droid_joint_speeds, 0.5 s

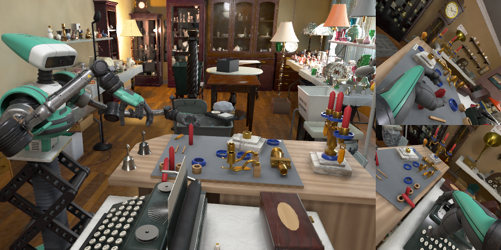R joints 88 76 -49 111 82 -89 35, 474 -324 287, 0 8 -100, 100 -2 0, 74, tips 15 1 125, 24 88 125, 6 92 125, -10 40 66, -22 39 60. L joints 51 30 -32 62 117 -39 13, 694 137 126, 10 -99 -11, -99 -11 3, 41, tips 15 -19 125, 24 -74 126, 6 -75 125, -10 -40 66, -22 -39 60. Torso joints 264. Base. Camera 623 -1315 609, 4 95 -32, 100 -4 0

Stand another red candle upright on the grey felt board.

[-0.40, -0.09, -0.15, -0.03, -0.18, 0.60, 0.29, 0.52, 0.000, 0.019, 0.000, -0.001, -0.018, 0.000, 0.001, -0.023, 0.000, 0.000, 0.000, 0.000, 0.000, 0.000, 0.000, 0.06, 0.37, -0.11, 0.42, -0.24, -0.02, 0.28, 0.58, 0.000, 0.000, 0.000, 0.000, 0.000, 0.000, 0.000, 0.000, 0.000, 0.000, 0.000, 0.000, 0.000, 0.000, 0.000, 0.000, 0.000, 0.000, 0.000]
